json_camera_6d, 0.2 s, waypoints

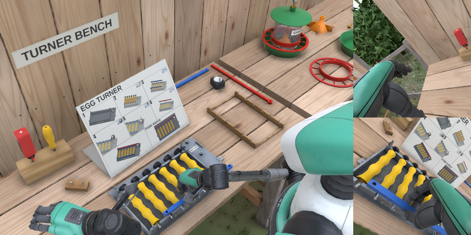R 37 261 1225, -1 72 70, -67 -52 53, 9, tips 15 34 124, 23 57 125, 6 57 125, -10 43 56, -22 42 51. L -272 261 879, -42 55 73, 84 54 8, 96, tips 15 12 123, 21 -106 124, 4 -106 125, -13 -107 122, -28 -104 102. Base. Camera 1123, 1 -72 -70
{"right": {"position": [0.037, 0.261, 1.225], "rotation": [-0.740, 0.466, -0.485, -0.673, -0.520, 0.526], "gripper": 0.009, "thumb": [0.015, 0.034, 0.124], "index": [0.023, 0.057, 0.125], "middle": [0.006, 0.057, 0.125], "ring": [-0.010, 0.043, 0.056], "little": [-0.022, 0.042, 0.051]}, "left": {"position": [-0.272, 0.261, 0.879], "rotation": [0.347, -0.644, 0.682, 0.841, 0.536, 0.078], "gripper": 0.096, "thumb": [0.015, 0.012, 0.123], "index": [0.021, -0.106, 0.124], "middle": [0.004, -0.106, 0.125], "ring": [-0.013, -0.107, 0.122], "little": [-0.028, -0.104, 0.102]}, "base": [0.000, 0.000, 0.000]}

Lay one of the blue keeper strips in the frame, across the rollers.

{"right": {"position": [0.024, 0.265, 1.218], "rotation": [-0.740, 0.465, -0.485, -0.672, -0.529, 0.518], "gripper": 0.000, "thumb": [0.017, 0.053, 0.116], "index": [0.022, 0.047, 0.122], "middle": [0.006, 0.048, 0.120], "ring": [-0.010, 0.044, 0.055], "little": [-0.022, 0.042, 0.051]}, "left": {"position": [-0.272, 0.261, 0.879], "rotation": [0.347, -0.644, 0.682, 0.841, 0.536, 0.078], "gripper": 0.096, "thumb": [0.015, 0.012, 0.123], "index": [0.021, -0.106, 0.124], "middle": [0.004, -0.106, 0.125], "ring": [-0.013, -0.107, 0.122], "little": [-0.028, -0.104, 0.102]}, "base": [0.000, 0.000, 0.000]}
